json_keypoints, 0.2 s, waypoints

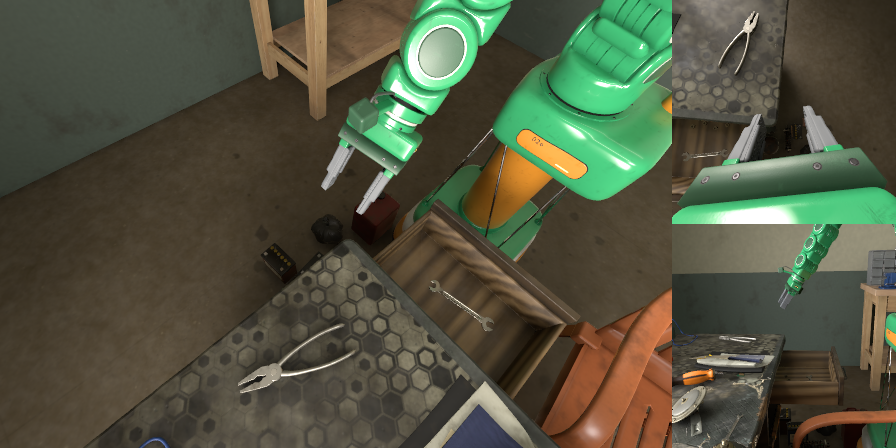R 641 -118 908, 53 -2 -85, 24 -95 17, 54. Camera 842 62 1293, -34 -34 -88, -75 66 3
{"arm": {"points": [577.4, -115.8, 1009.7, 632.3, -82.5, 901.7, 650.3, -153.2, 914.5]}}

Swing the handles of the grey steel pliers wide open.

{"arm": {"points": [630.7, -37.8, 972.4, 710.1, -13.5, 878.2, 708.2, -87.0, 886.6]}}
